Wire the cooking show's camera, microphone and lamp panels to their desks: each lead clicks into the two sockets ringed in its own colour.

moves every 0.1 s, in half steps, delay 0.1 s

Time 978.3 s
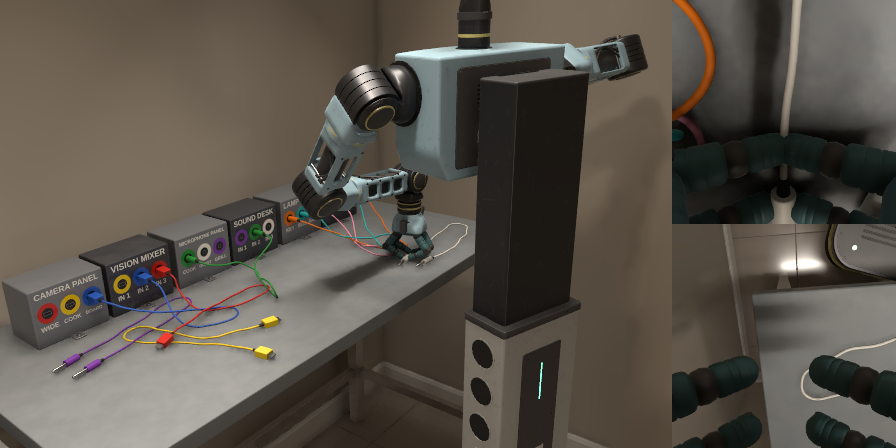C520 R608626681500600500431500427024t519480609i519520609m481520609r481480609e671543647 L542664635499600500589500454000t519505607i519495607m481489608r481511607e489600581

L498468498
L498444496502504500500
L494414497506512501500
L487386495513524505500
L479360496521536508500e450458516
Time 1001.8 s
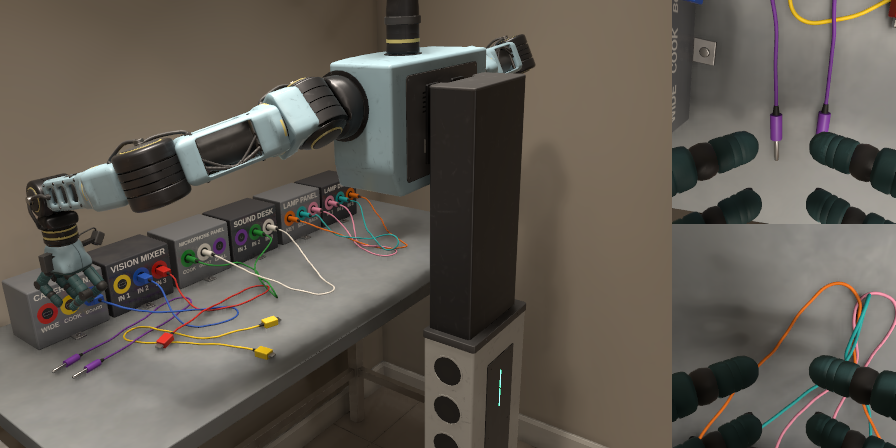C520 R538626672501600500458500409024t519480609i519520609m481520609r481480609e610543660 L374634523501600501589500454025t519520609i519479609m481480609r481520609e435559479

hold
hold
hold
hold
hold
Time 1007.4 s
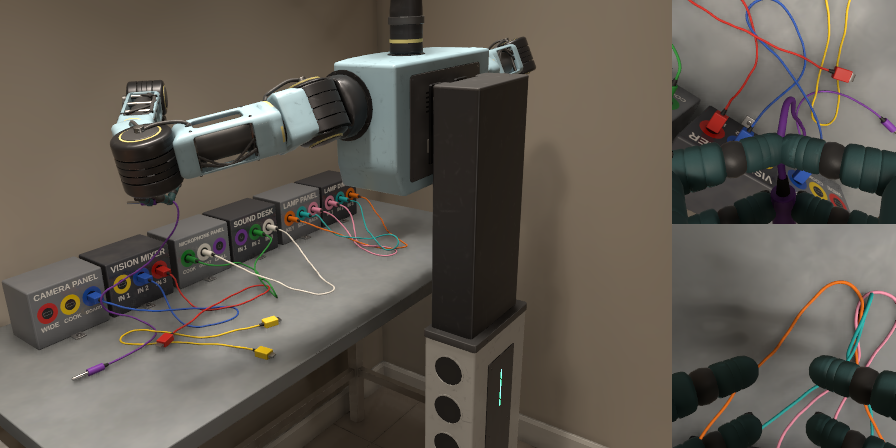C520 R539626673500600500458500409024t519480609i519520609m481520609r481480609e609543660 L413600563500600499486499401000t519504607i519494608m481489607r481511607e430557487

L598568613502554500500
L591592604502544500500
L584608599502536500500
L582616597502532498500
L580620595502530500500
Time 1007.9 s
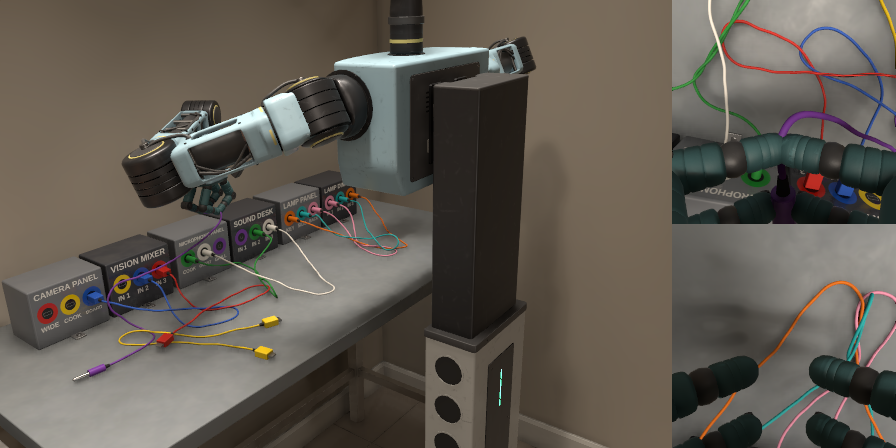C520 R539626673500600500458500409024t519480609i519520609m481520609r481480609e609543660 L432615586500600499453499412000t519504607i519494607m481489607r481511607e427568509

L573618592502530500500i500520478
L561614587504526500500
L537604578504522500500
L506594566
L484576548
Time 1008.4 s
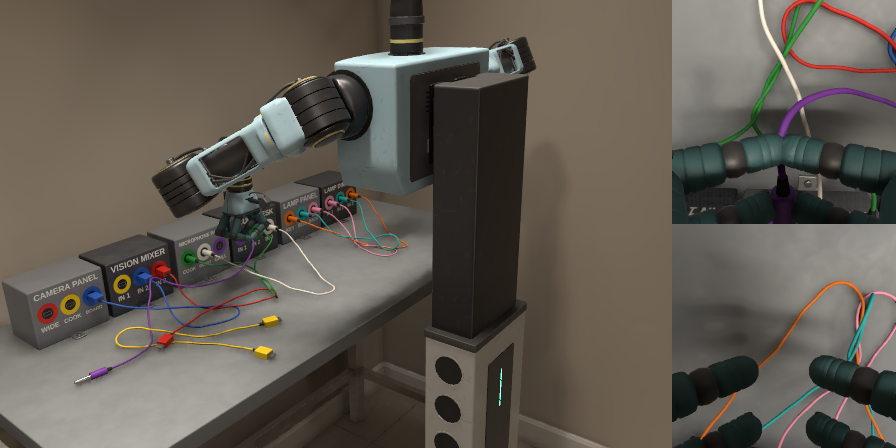C520 R539626673500600500458500409024t519480609i519520609m481520609r481480609e609543660 L444638605501600499437500422000t519504607i519494607m481489607r481511607e432579528

L474556531502502502500
L478536517e509500521
hold
L494506501
hold
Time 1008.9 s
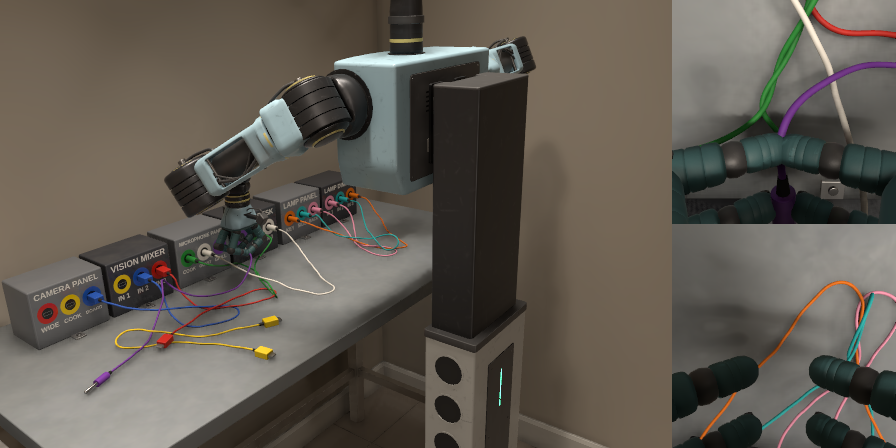C520 R539626673500600500458500409024t519480609i519520609m481520609r481480609e609543660 L440648610500600499436500423000t519504607i519494607m481489607r481511607e436581535

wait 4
L500500496
hold
hold
hold
L498500498502504500500
L494500501502506502500
L487502506502506502500
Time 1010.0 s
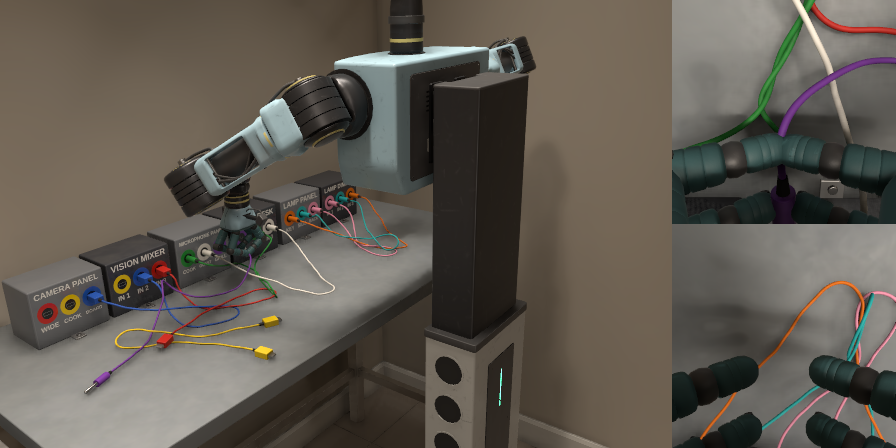C520 R539626673500600500458500409024t519480609i519520609m481520609r481480609e609543660 L440648610500600500436500423000t519504607i519495607m481489607r481511607e436581535

L481500510502506502500
L478500515
L476500517
L474500519
L476498519
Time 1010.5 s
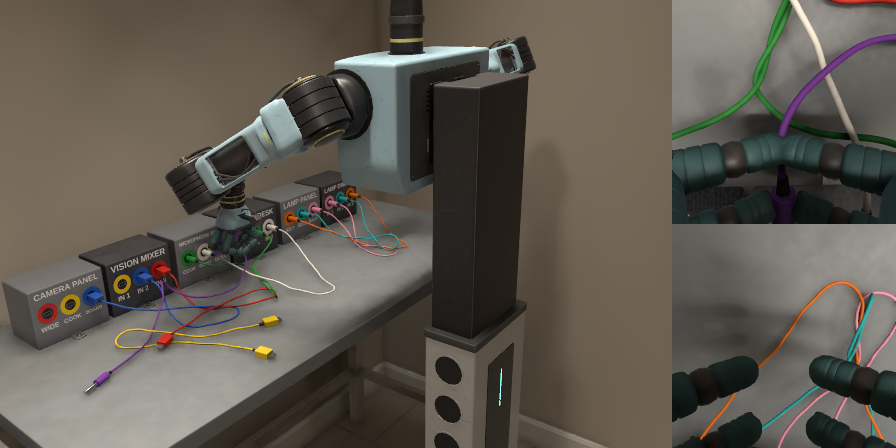C520 R539626673500600500458500409024t519480609i519520609m481520609r481480609e609543660 L436648613499600501433500426000t519504607i519495607m481489607r481511607e436580537

L474498519
L472500519
L474500519
L472498519
L480500515
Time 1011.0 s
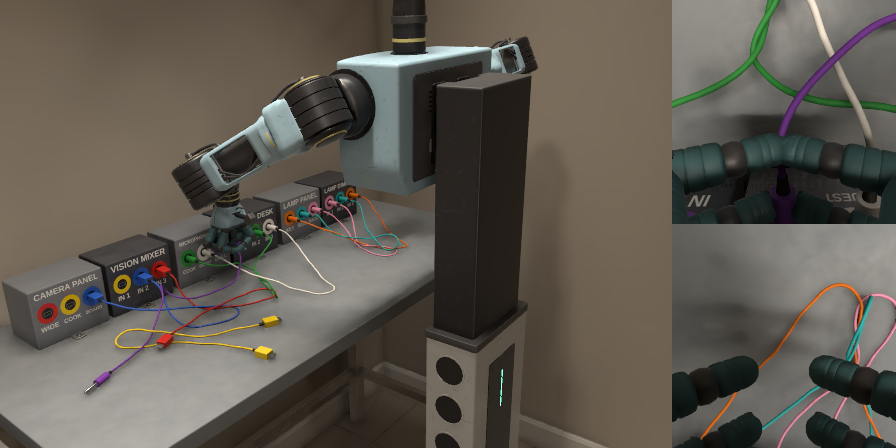C520 R540626672500600500458500409024t519480609i519520609m481520609r481480609e609543660 L433648616499600501433500426000t519504607i519495607m481489607r481511607e438579541

hold
hold
hold
hold
L494500501
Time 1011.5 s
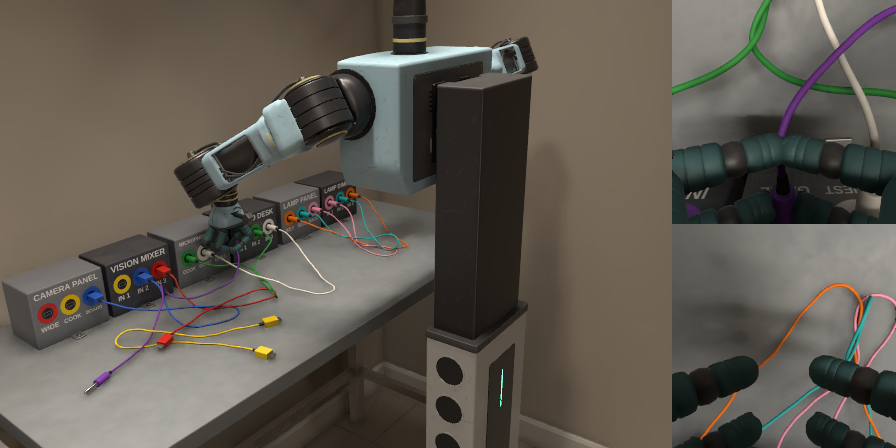C520 R540626672500600500458500409024t519480609i519520609m481520609r481480609e609543660 L432648617499600501433500426000t519504607i519495607m481489607r481511607e438579542

L501500494t500487488m500521479
L501500494t500493493i500514486m500516486r500484486
Lt500506499i500499496m500503496r500497496
Lt500515502i500487501m500493501r500508501
Lt500516503i500484502m500491502r500509502
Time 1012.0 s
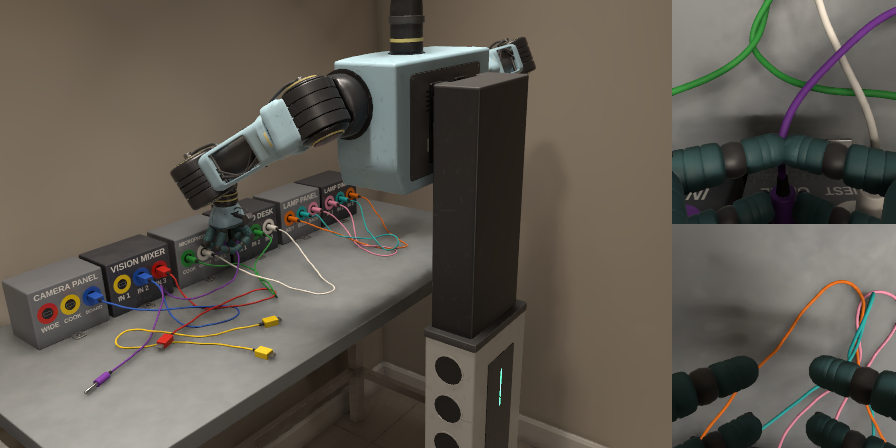C520 R539627673500600499457500409024t519480609i519520609m481520609r481480609e609543660 L432648617499600501433500426000t519507606i519494606m481488607r481512607e437579541

Lt500513503i500483503m500491502r500510503
Lt500505501i500487503r500506502
L503492496i500489503m500498501r500502501
L509484493t500499500
L516466484i500500501m500501500r500499500
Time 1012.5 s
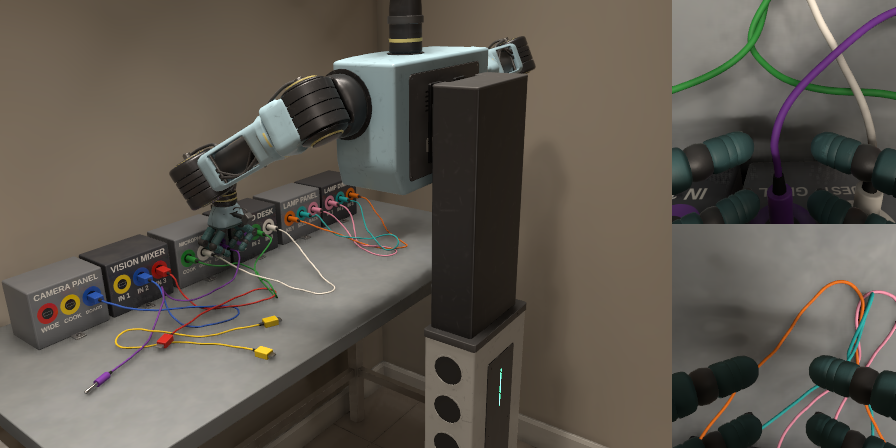C520 R539626673500600500458500409024t519480609i519520609m481520609r481480609e609543660 L432648617499600501433500426029t519521609i519476609m481479609r481521609e437579541

L523452471500496498500i500505500
L524446449500482498500i500505499
L519450421498464496500t500502500i500501499m500498500r500502500
L499464391498436498500
L478478368498410498500t500502500i500499500
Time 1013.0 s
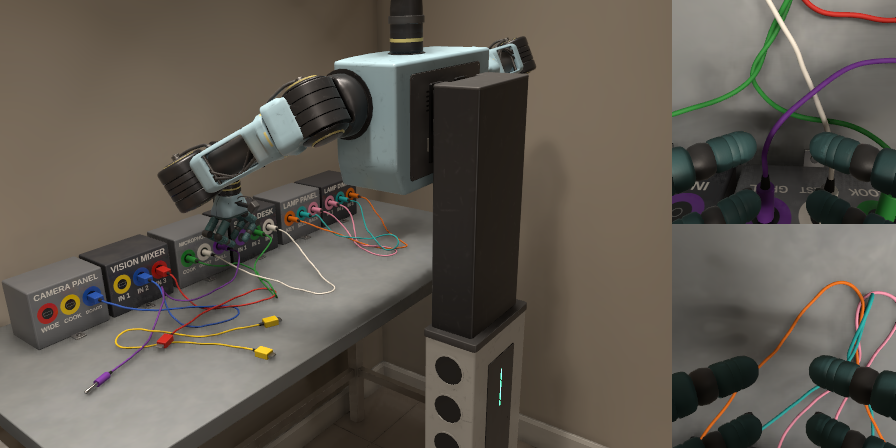C520 R539626673500600499458499409024t519480609i519520609m481520609r481480609e609543660 L436639608500600501442501419027t519521609i519478609m481479609r481521609e434578533

L458492350498390498500e483492359
L449500341498378498500e492484350
L442504336498372498500e502472349
L442504336498368498500
L440504334498368498500
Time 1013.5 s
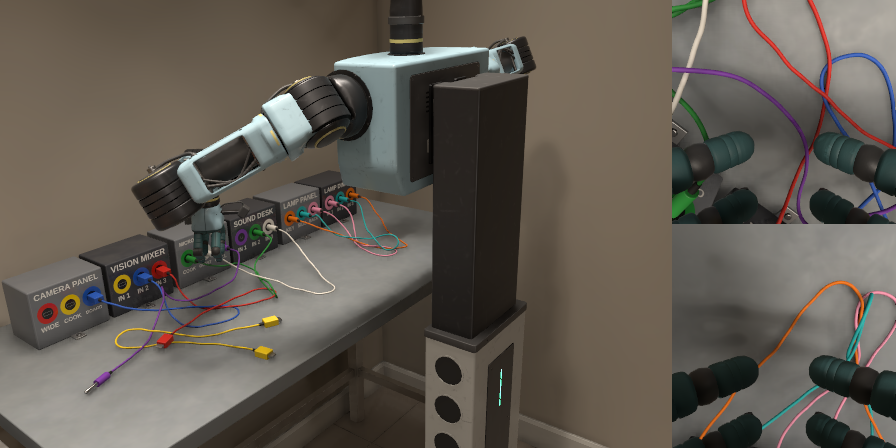C520 R539626673500600500458500409024t519480609i519520609m481520609r481480609e609543660 L427637579500600501515501401029t519522609i519477609m481478609r481522609e431576505

L442504338500370498500
L445504345500378498500
L449504359498388500500
L460502388498410500500
L470500421498436500500
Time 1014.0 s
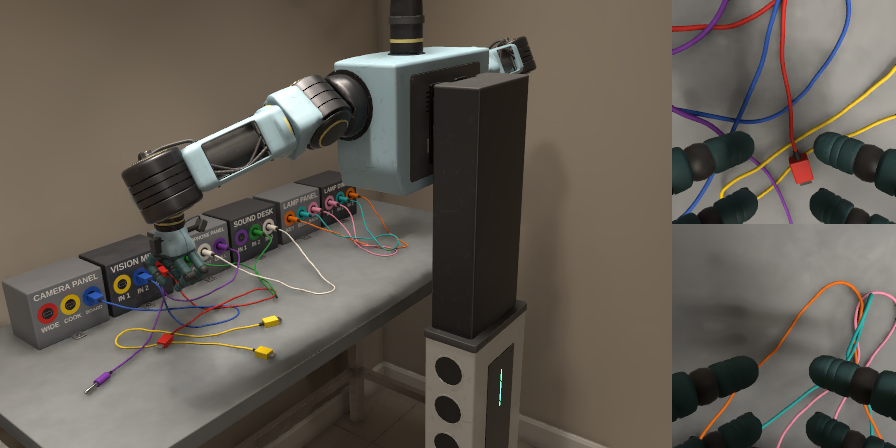C520 R539626673500600500458500409024t519480609i519520609m481520609r481480609e609543660 L416638548500600501585500448029t519522609i519477609m481478609r481522609e437564478

L484500454498464500500
hold
L499500492500494500500
hold
hold
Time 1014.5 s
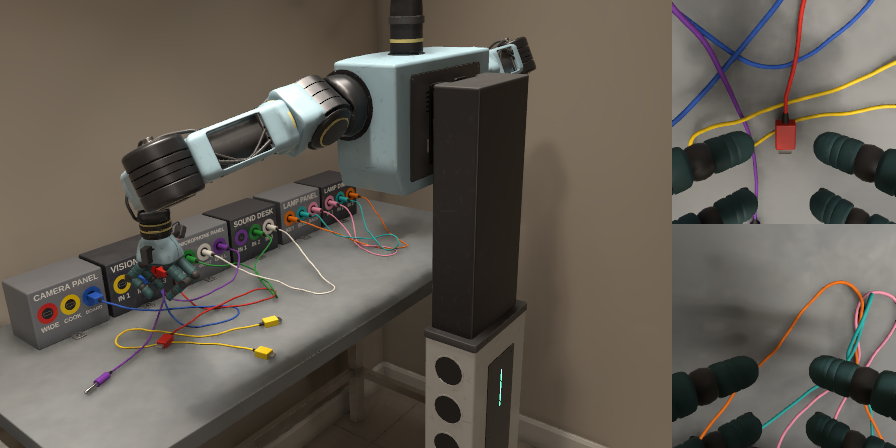C520 R539626673500600500458500409024t519480609i519520609m481520609r481480609e609543660 L413639540500600500595500468029t519522609i519477609m481478609r481522609e439559472

hold
L502516500504500500500
L502536502510500497500
L502566502517500494500
L500588502521502493500
L500598500518502496500
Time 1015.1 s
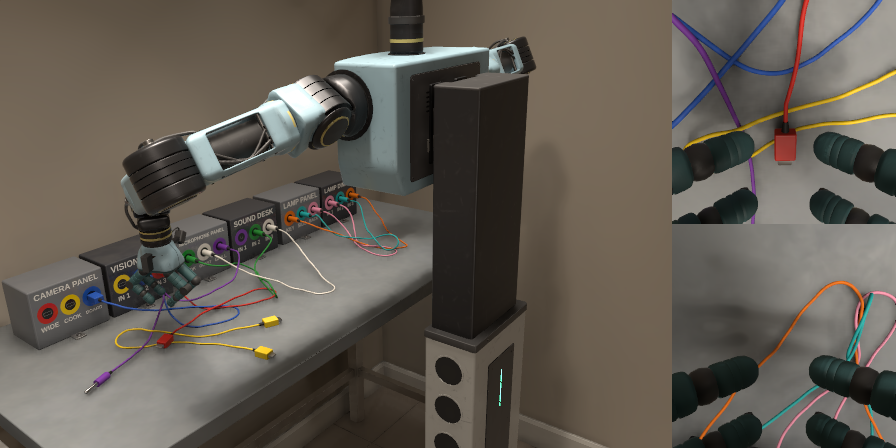C520 R539626673500600500458500409024t519480609i519520609m481520609r481480609e609543660 L413643540502600505595500468029t519522609i519477609m481478609r481522609e440560472

L502594500512500499500t500495500i500505500m500505500r500495500
L502572498506500499500
L504548498t500495500i500505500m500505500r500495500
L502524500t500495500i500505500m500505500r500495500
Lt500495500i500505500m500505500r500501500
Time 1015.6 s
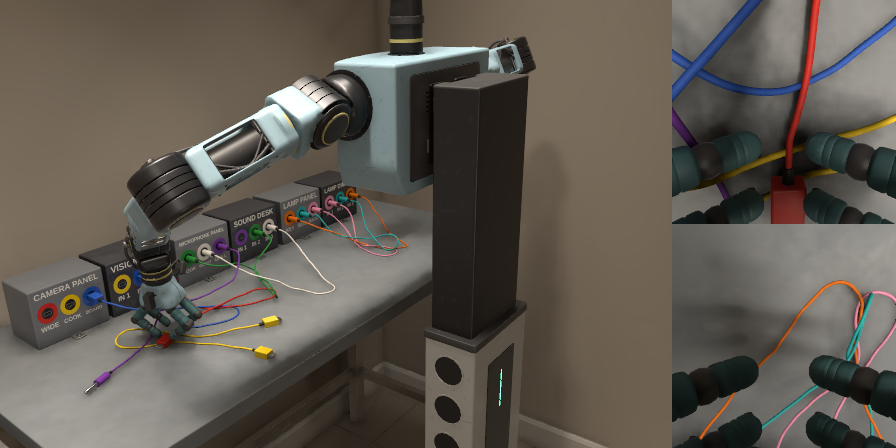C520 R539626673500600500458500409024t519480609i519520609m481520609r481480609e609543660 L413660541505599513595500468020t519518609i519482609m481482609r481518609e440567475

Lt500495500i500505500m500500499r500501500
Lt500495500i500505500m500499500
Lt500495500i500505500
Lt500495500i500505500
Lt500495500i500505500
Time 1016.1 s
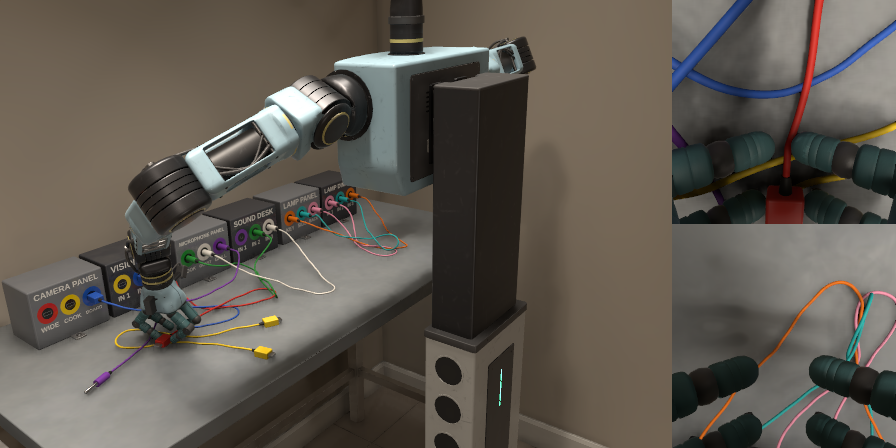C520 R539626673500600500458500409024t519480609i519520609m481520609r481480609e609543660 L413662541504599513595500467006t519510609i519488609m481483609r481519609e440567475

Lt500495500i500505500
Lt500495500i500505500
Lt500495500i500505500
Lt500495499i500506499
hold
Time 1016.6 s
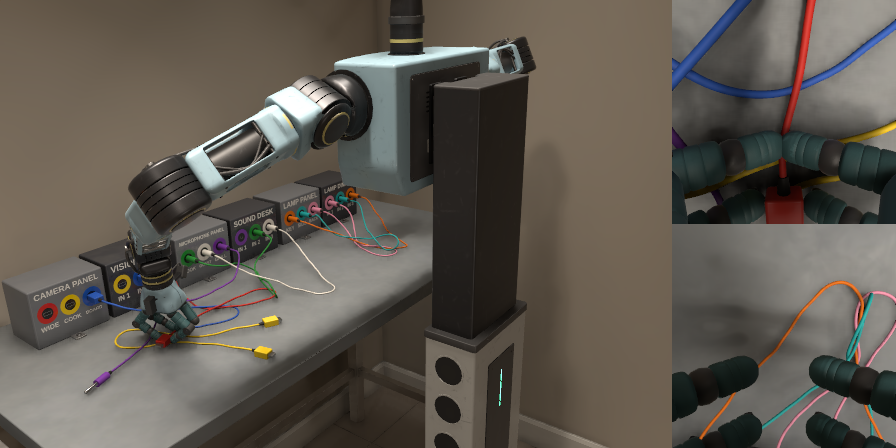C520 R539626673500600500458500409024t519480609i519520609m481520609r481480609e609543660 L413662541504599513595500467000t519505611i519493611m481482610r481519609e440567475

Lt500498497i500503497m500501499r500499499
Lt500491492i500513488m500512492r500488492
Lt500486485i500521478m500521483r500479483
Lt500482481i500525470m500524476r500476477
Li500524472m500523478
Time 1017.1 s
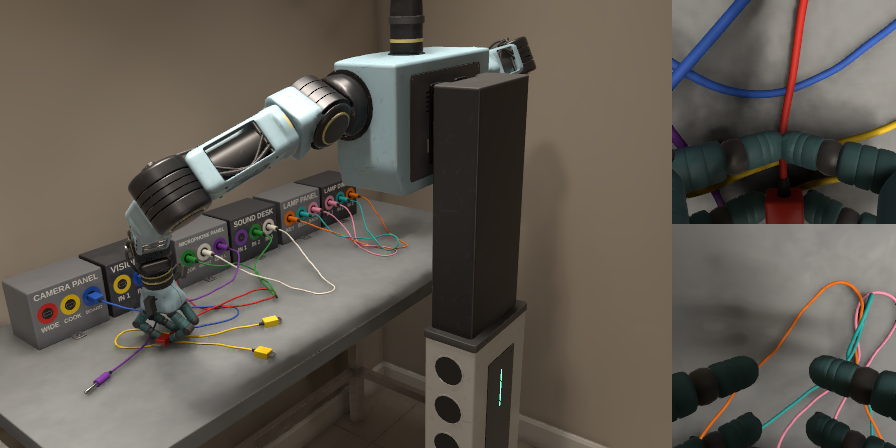C520 R539626673500600500458500409024t519480609i519520609m481520609r481480609e609543660 L413662541504599513595500468000t519504610i519493610m481485608r481516608e440567475

Lt500483482r500478479
hold
L502494500
L502484500
L502462500
L502434500496500502500
L502408500490500503500
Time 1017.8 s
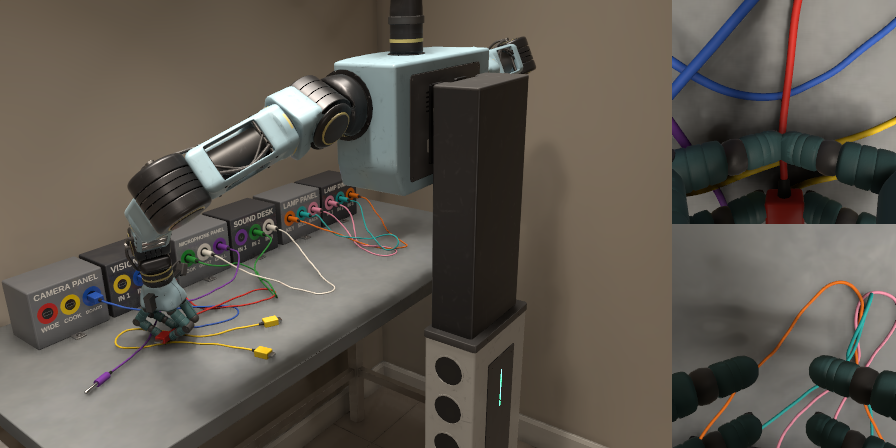C520 R539626673500600500458500409024t519480609i519520609m481520609r481480609e609543660 L413660541504599513595500467000t519504610i519494610m481486608r481516607e440566475

L502388500483500506500
L502390500481500506500
L502408500481500506500
L502438500486500504500
L502466500
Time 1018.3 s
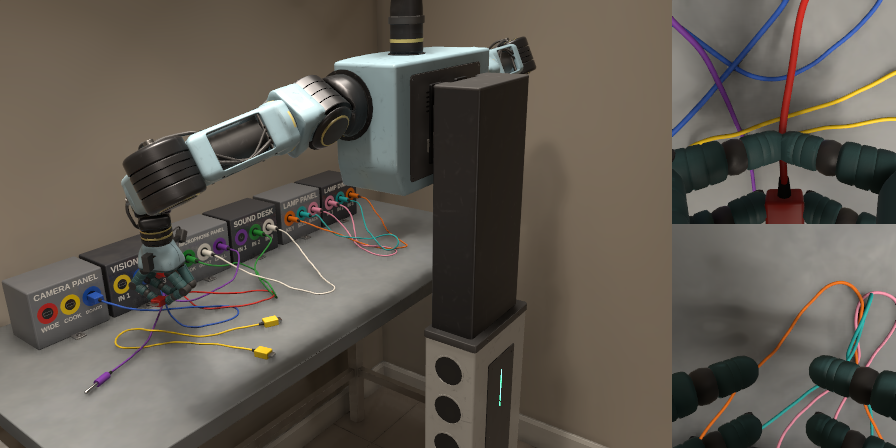C520 R539626673500600500458500409024t519480609i519520609m481520609r481480609e609543660 L413640541501600503595501468000t519504610i519494610m481486608r481516607e440559472

hold
hold
L500498498
hold
L500498498500502500500
L498500496500512500500
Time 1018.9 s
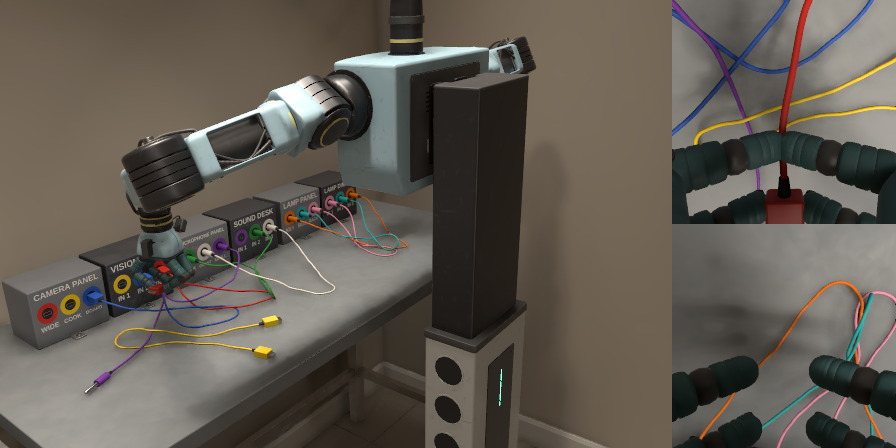C520 R539626673500600500458500409024t519480609i519520609m481520609r481480609e609543660 L413636541500600500595500467000t519504610i519494610m481486608r481516607e439558472

L491500491500528500500
L478500484500558500500
L467498478500584500500
L459498475500608500500
L454498471500620500500
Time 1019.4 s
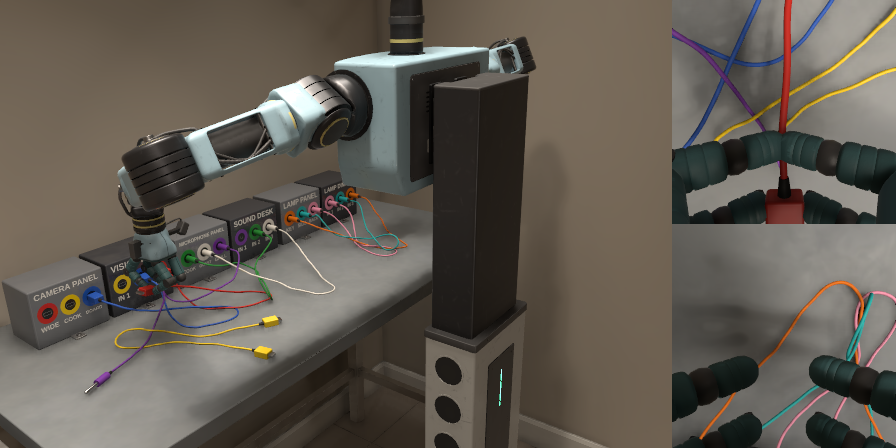C520 R539626673500600500458500409024t519480609i519520609m481520609r481480609e609543660 L409636539500600500579500438000t519504610i519494610m481486608r481516607e439558472

L452500471500628500500
L452500469500630500500
L450500470500630502500
L450498470500630502500
L452498469500626502500
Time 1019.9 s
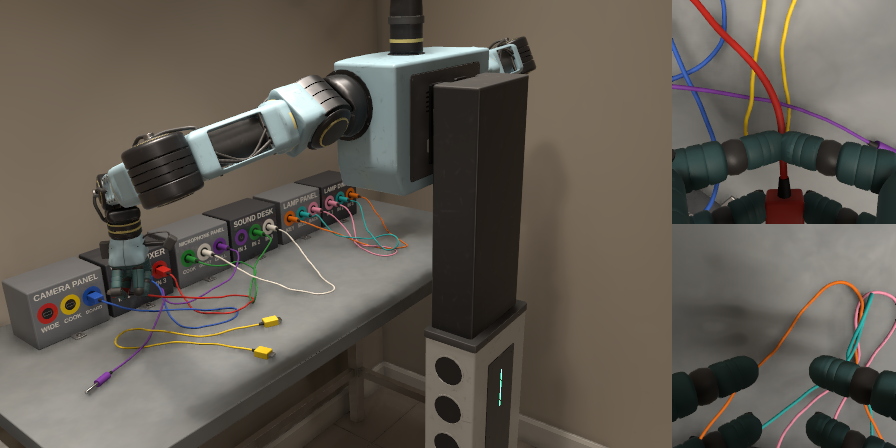C520 R539626673500600500458500409024t519480609i519520609m481520609r481480609e609543660 L399636533500600500502500400000t519504610i519494610m481486608r481516607e439557472

L457498473500618500500
L465498478498594500500e495498507
L476498485498568500500
L487498490500540502500
hold
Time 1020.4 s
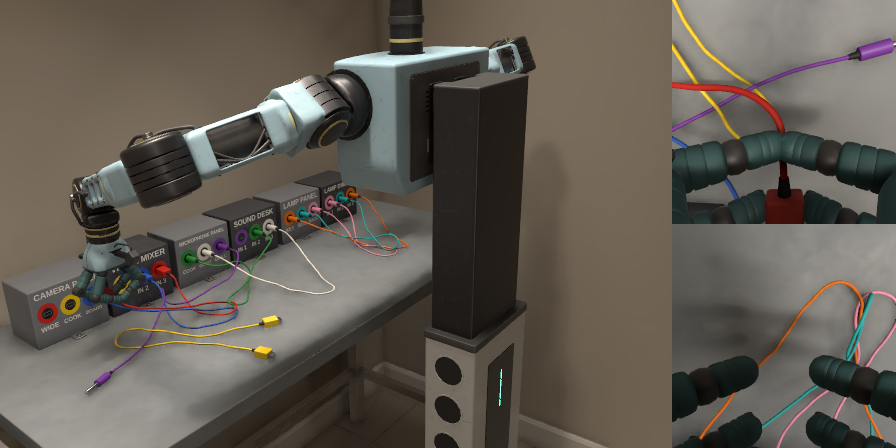C520 R539626673500600500458500409024t519480609i519520609m481520609r481480609e609543660 L392636529500600500438500422000t519504610i519494610m481486608r481516607e439557473

hold
hold
hold
B500501500
B500509500
B501521499
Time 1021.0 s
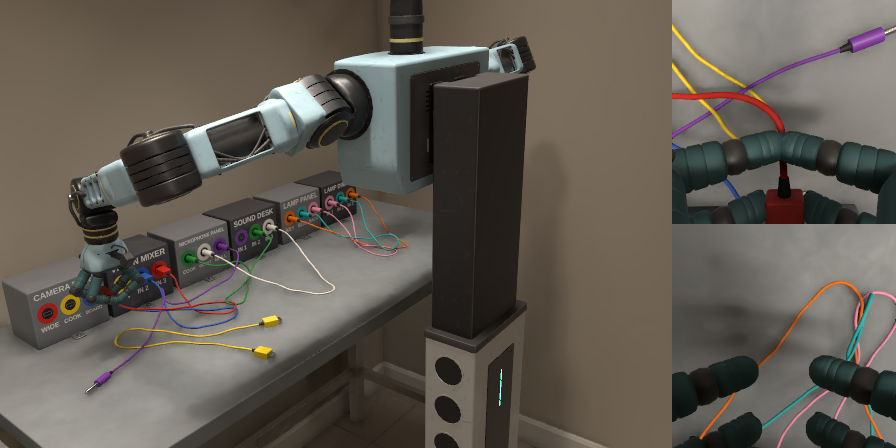C520 R539626673500600500458500409024t519480609i519520609m481520609r481480609e609543660 L391636528500600500434500425000t519504610i519494610m481486608r481516607e439557473

B501530498
B501528498
B500516500
hold
hold
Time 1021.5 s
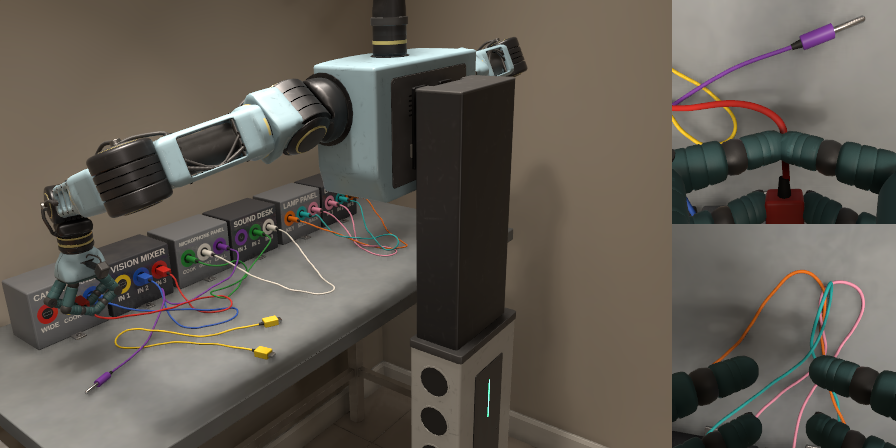C520 R530626663501600500457501410024t519480609i519520609m481520609r481480609e602543652 L382637519500600501434501425000t519504610i519494610m481486608r481516607e431557465

hold
hold
L495504491500500498500
L495504491
hold
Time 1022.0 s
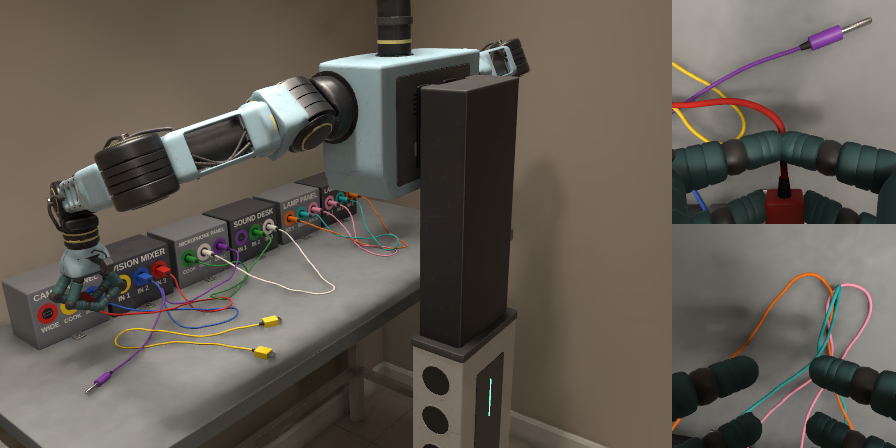C520 R533627665500600499457499410024t519480609i519520609m481520609r481480609e602543652 L384635521499600500434500425000t519504610i519494610m481486608r481516607e431557465

hold
hold
hold
hold
hold
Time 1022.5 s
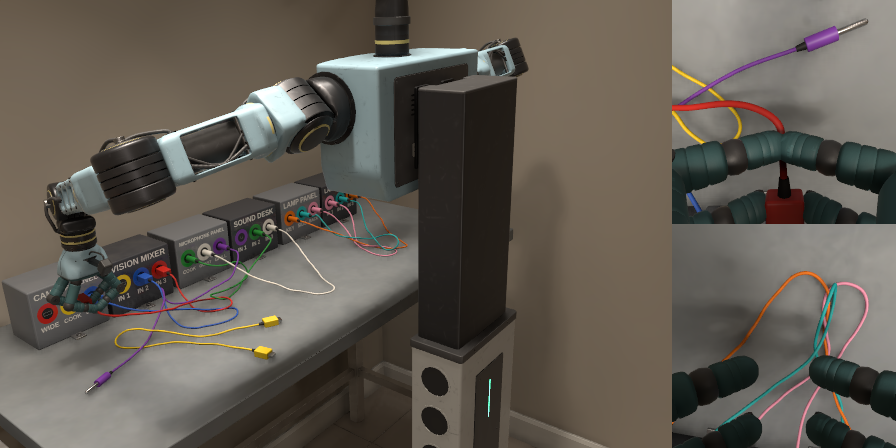C520 R532626665500600500457500410024t519480609i519520609m481520609r481480609e602543652 L384636520500600500434500425000t519504610i519494610m481486608r481516607e431557465

L490506497
L478512499500500498500
L458524503496500497500
L445536511493500493500
L442546519488500487500
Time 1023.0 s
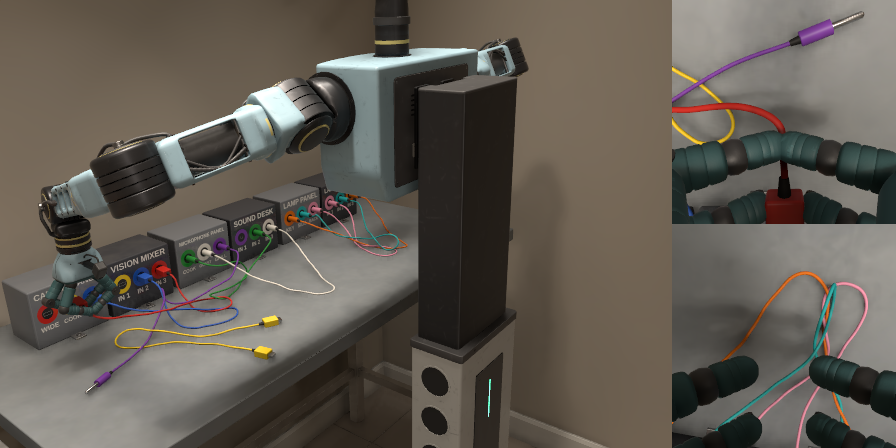C520 R532626664500600500457500410024t519480609i519520609m481520609r481480609e602543652 L381637520501600499434500425000t519504610i519494610m481486608r481516607e430559467

L451550526486500486500
L463542525486500488500
L478530521489502491500
L489516511491502495500
hold
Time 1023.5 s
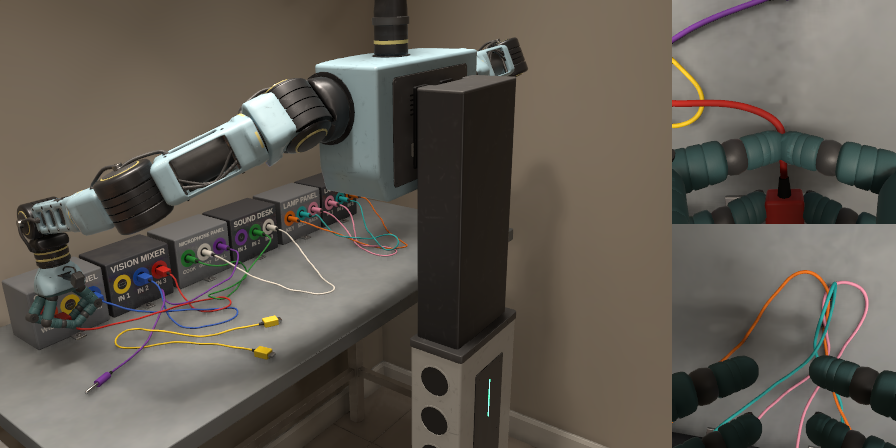C520 R532626665500600500457500410024t519480609i519520609m481520609r481480609e602543652 L371646524511599491434501425000t519504610i519494610m481486608r481516607e424570484

L500502500498500500500
hold
hold
hold
hold
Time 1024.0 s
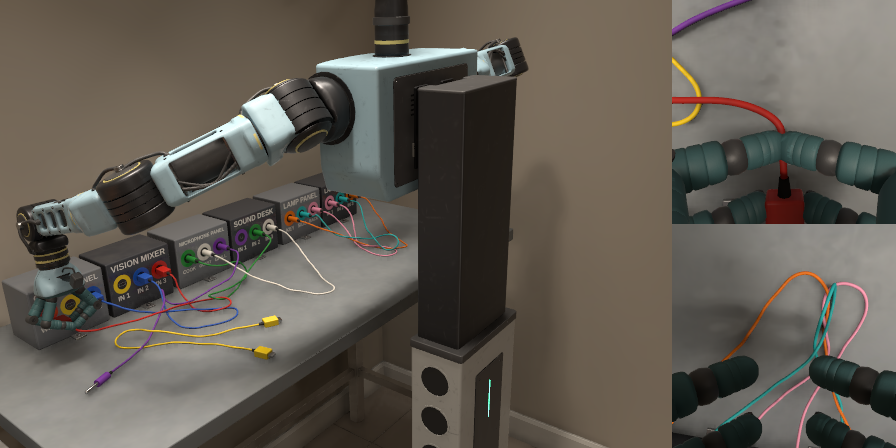C520 R532626665500600500457500410024t519480609i519520609m481520609r481480609e602543652 L371648525511599489433500425000t519504610i519494610m481486608r481516607e424571487

L493498505
L483498512502500500500
L474498521
L467498526502500500500
L469498526502500500500
L473498523
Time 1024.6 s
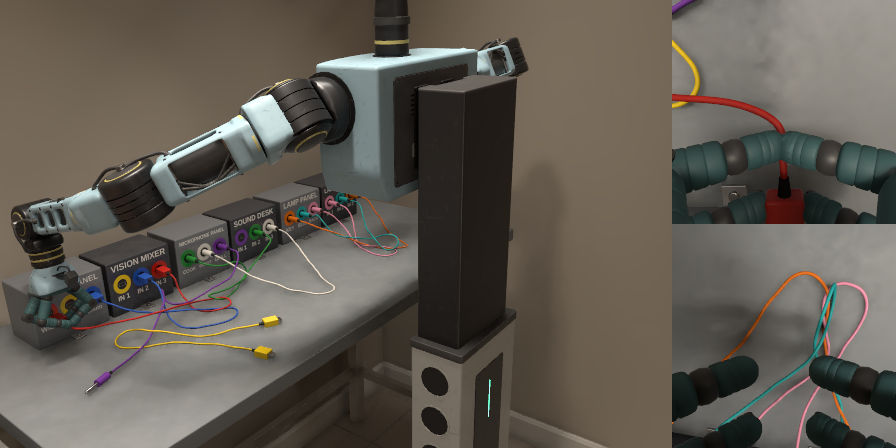C520 R532626665500600500457500410024t519480609i519520609m481520609r481480609e602543652 L367648528512599490433501425000t519504610i519494610m481486608r481516607e422572493

L478500521
L480498517
L482498514
L484498514
L486498514
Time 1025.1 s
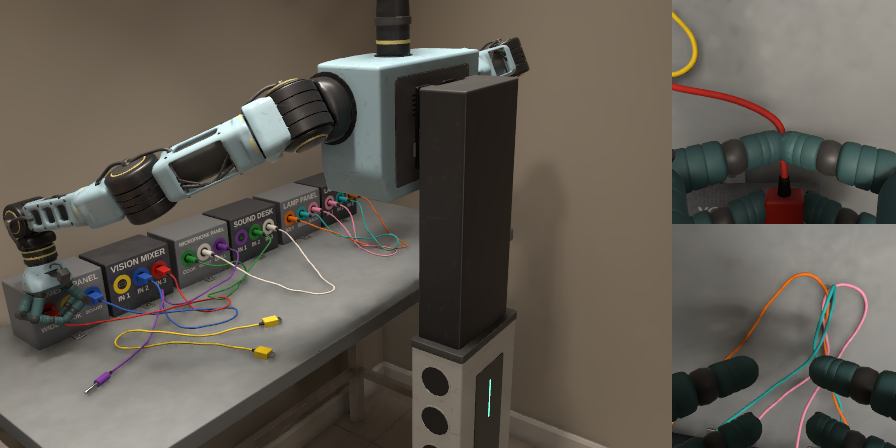C520 R533626664500600500457500410024t519480609i519520609m481520609r481480609e602543652 L363647531513599491433501425000t519504610i519494610m481485608r481515607e421572503

hold
hold
hold
hold
hold
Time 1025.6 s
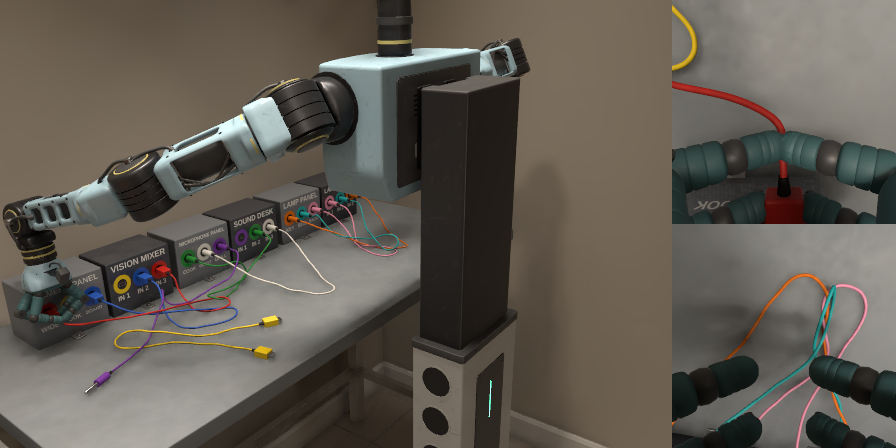C520 R533626664500600500457500410024t519480609i519520609m481520609r481480609e602543652 L362647532512599491433501425000t519504610i519494610m481485608r481515607e421572505

L498498502
L503498496t500484483
Lt500490488i500517481m500517485r500483486
L502498498t500505496i500501493m500505495r500494496
Lt500514499i500487499m500495501r500504501
Lt500516501i500484500m500494501r500506502
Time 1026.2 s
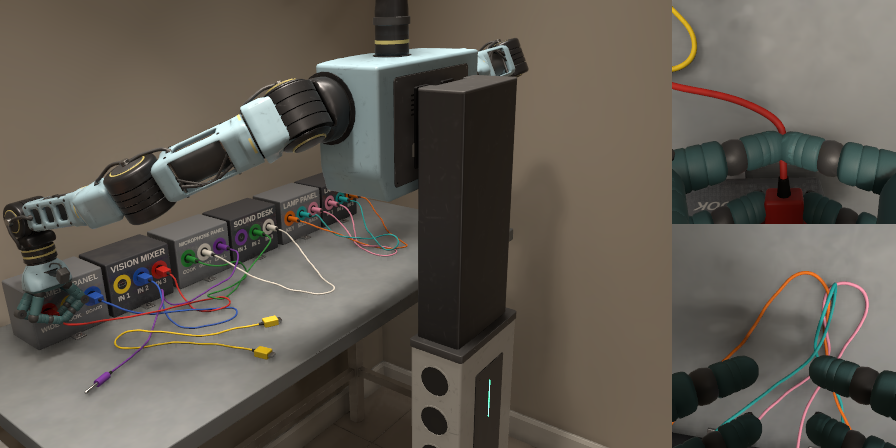C520 R532626665500600500457500410024t519480609i519520609m481520609r481480609e602543652 L362647532512599491433501426000t519505608i519494609m481485608r481516607e421572502

Lt500513502i500483502m500494501r500506502
Li500492501
Lm500498500r500502500
Lr500500499
L506492497i500501500m500501500r500499500
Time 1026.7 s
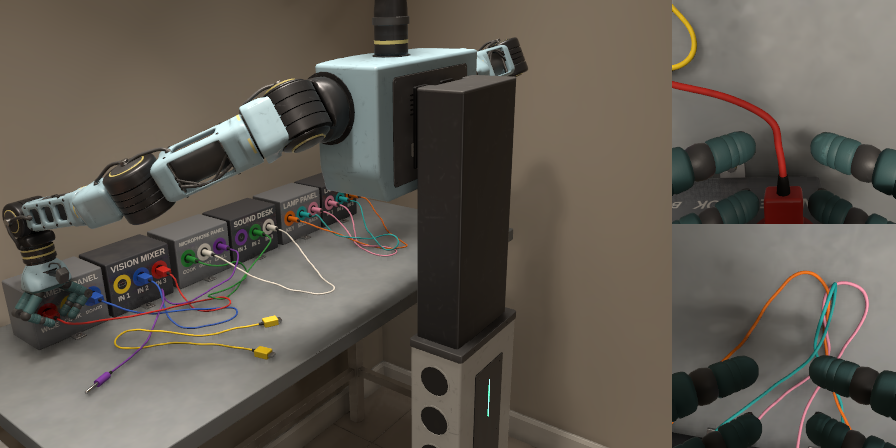C520 R532626665500600500457500410024t519480609i519520609m481520609r481480609e602543652 L362647532512599491433501425027t519521609i519478609m481478609r481522609e421572502

L507484495500498502500
L516468486505498505500
L527456475507496511500
L544448461512482517500
L557450453512464519500i500501500r500499500
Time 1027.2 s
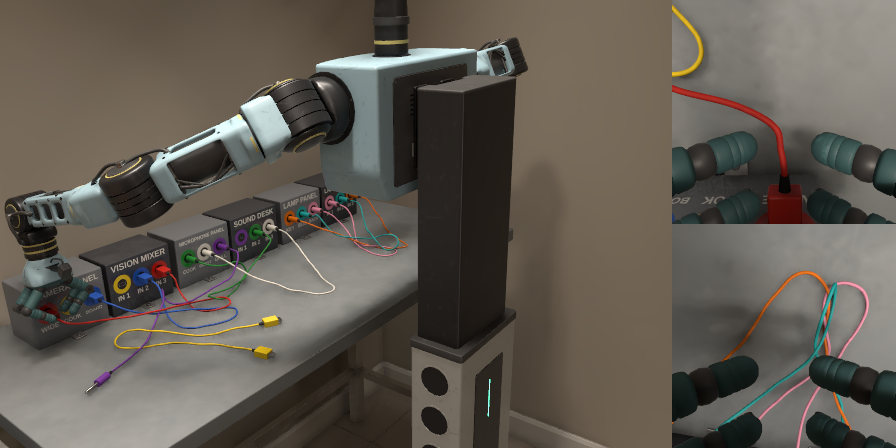C520 R532626665500600500457500410024t519480609i519520609m481520609r481480609e602543652 L364644530509599492434500425026t519521609i519479609m481479609r481521609e422571494

L563462450510434515500t500498499i500503498m500503499r500496498
L563478454507410511500t500500501i500501500m500500501r500499500
L560492459505388505500t500498500i500503499m500503499r500497499
L558500461502378502500t500500501i500499501m500499501r500501501
L556502459502372498500
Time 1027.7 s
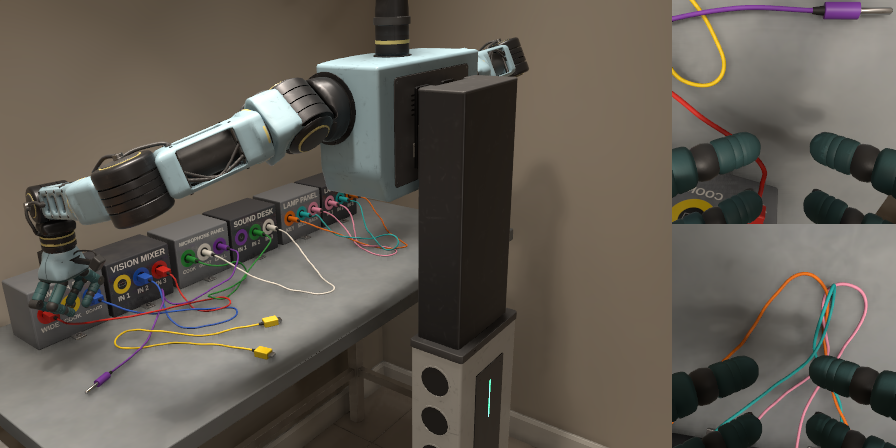C520 R532626664500600500457500410024t519480609i519520609m481520609r481480609e602543652 L375637522499600500473499404024t519520609i519481608m481480609r481519609e429563470

L556502459502370498500
L556502459502370498500
L556504459502372498500
L552504462502378498500
L548504466500388498500
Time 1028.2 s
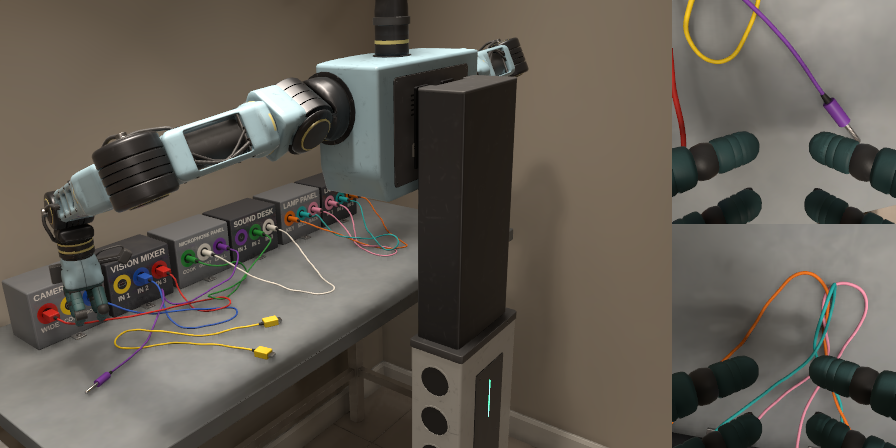C520 R532626664500600500457500410024t519480609i519520609m481520609r481480609e602543652 L386638514499600500559500419024t519520609i519480609m481480609r481520609e434554461

L537502473500410498500
L528502481500434500500
L517500488500462500500
hold
hold
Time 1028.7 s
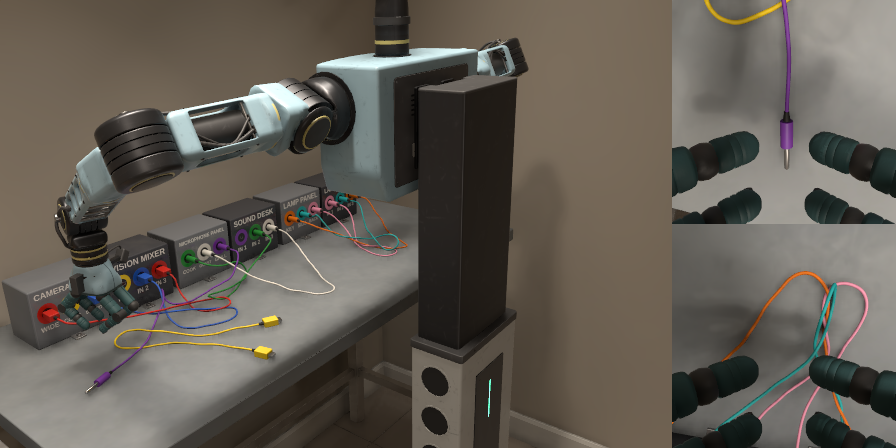C520 R532626665500600500457500410024t519480609i519520609m481520609r481480609e602543652 L393638509500600500594500467024t519520609i519480609m481480609r481520609e437547458

hold
hold
L502514498500502500500
L502532498
L502562498500504500500
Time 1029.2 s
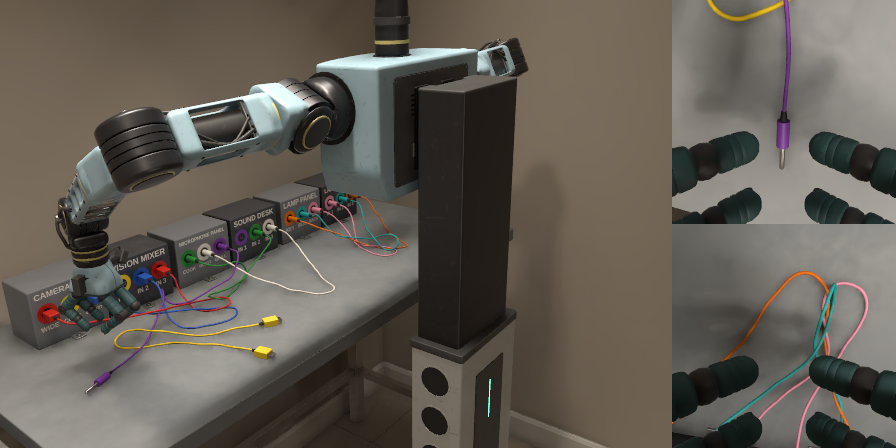C520 R532626665500600500457500410024t519480609i519520609m481520609r481480609e602543652 L393639508500600500595500469024t519520609i519480609m481480609r481520609e437547457

L502584498500506500500
L502596498
L502594498
L504580498e490546521
L504564500t500495500i500505500m500505500r500495500
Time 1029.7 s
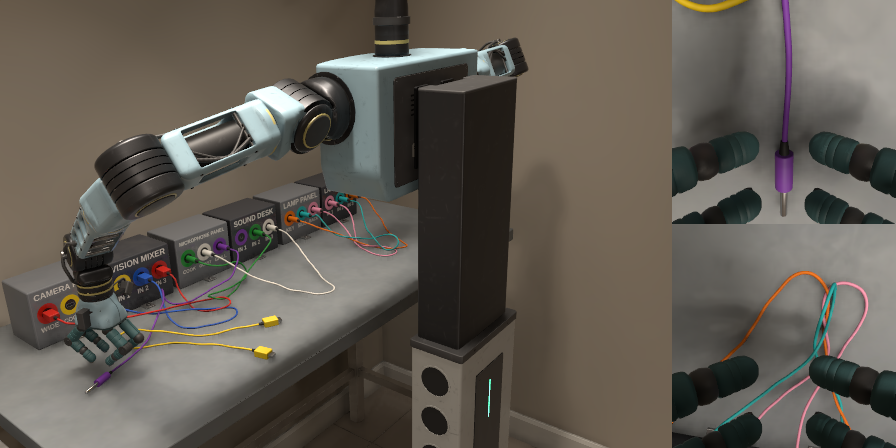C520 R532626665500600500457500410024t519480609i519520609m481520609r481480609e602543652 L393656508501600500594499466024t519520609i519480609m481480609r481520609e435556461

L502542500
L502526500t500495500i500505500m500505500r500495500
Lt500495500i500505500m500505500r500495500
L502506500t500495500i500505500m500505500r500495500
Lt500495500i500505500m500505500r500495500
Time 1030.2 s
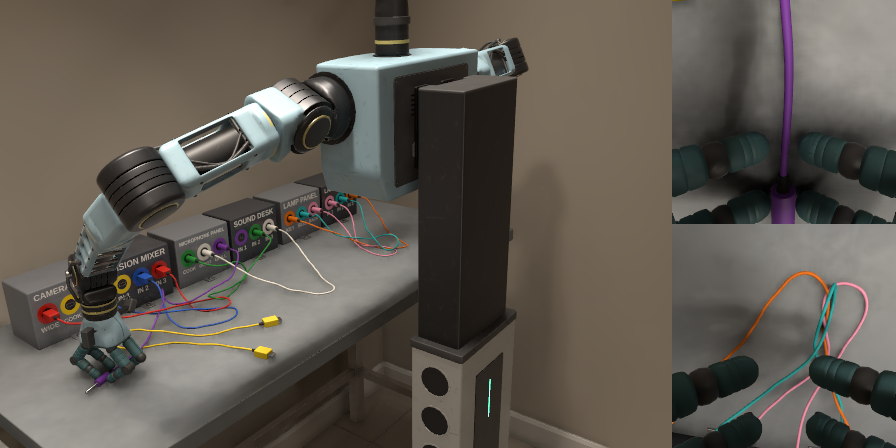C520 R532626665500600500457500410024t519480609i519520609m481520609r481480609e602543652 L393663508500600500594500466012t519513609i519486609m481486609r481514609e434561463

Lt500495500i500505500m500499500r500501500
Lt500495500i500505500m500499500r500501500
Lt500495500i500505500
Lt500495500i500505500
Lt500497498i500505497m500505497r500495497
Lt500491492i500514488m500515489r500485489
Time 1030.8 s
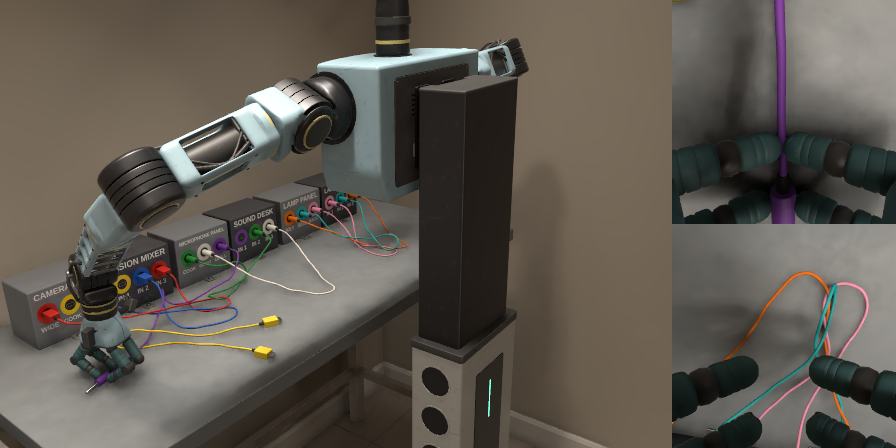C520 R532626665500600500457500410024t519480609i519520609m481520609r481480609e602543652 L393663508500600500594500466000t519507609i519491609m481485609r481514609e434562463

Lt500486485i500522477m500523479r500478479
Lt500484484i500523475m500523477r500477477
Li500522477m500522478r500478478
Lt500487488i500519480
L502494498
